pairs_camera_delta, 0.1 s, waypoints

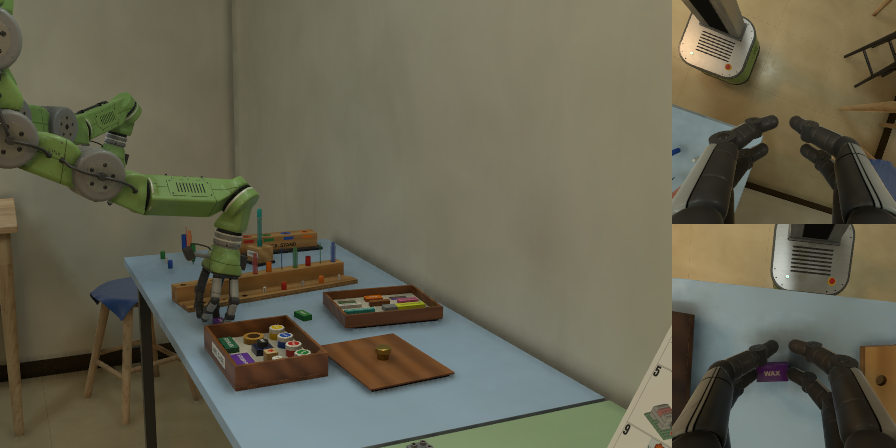R -265 191 1672, -23 97 8, -51 -19 84, 10, tips 18 -13 146, 18 13 147, -18 10 147, -18 -40 147. L -655 -75 2190, -27 96 5, -67 -22 71, 11, tips 18 13 147, 18 -14 147, -18 -26 147, -18 28 147. Base. Camera 572, 1 -98 -21

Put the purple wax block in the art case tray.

R: position x=+6 y=-7 z=-3 rotation rx=-0.5 ry=-2.9 rz=-0.7 grip=-1 thumb thumb_x=+0 thumb_y=+0 thumb_z=+0 middle middle_x=+0 middle_y=-15 middle_z=-6 ring ring_x=+0 ring_y=+14 ring_z=-2 | L: position x=+0 y=+0 z=-1 rotation rx=-0.1 ry=-0.1 rz=+0.3 grip=-1 thumb thumb_x=+0 thumb_y=-1 thumb_z=+0 index index_x=+0 index_y=+0 index_z=+0 middle middle_x=+0 middle_y=+0 middle_z=+0 ring ring_x=+0 ring_y=-1 ring_z=+1 | base forward=+0 left=+0 turn_left=+0.0
